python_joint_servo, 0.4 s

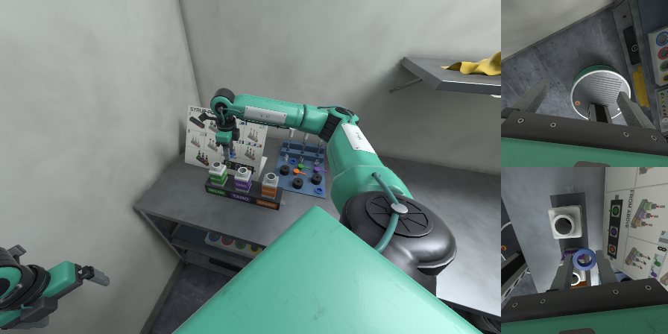R joints 77 56 -71 105 -95 99 7, 573 -317 199, 0 0 -100, 64 -77 0, 36. L joints 53 53 -60 129 73 -103 68, 437 232 119, 0 0 -100, 0 -100 0, 110. Torso joints 677. Base. Head -40 44. Camera 119 -52 632, 55 -46 -70, -64 -77 0
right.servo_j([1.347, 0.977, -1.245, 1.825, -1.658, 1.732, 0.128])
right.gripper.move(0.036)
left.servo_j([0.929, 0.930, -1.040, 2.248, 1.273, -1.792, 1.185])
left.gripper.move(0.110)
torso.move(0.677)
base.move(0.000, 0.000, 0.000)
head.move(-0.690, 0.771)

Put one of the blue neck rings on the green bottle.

right.servo_j([1.348, 0.849, -1.282, 1.768, -1.692, 1.704, 0.170])
right.gripper.move(0.031)
left.servo_j([0.927, 0.930, -1.041, 2.249, 1.270, -1.790, 1.185])
torso.move(0.678)
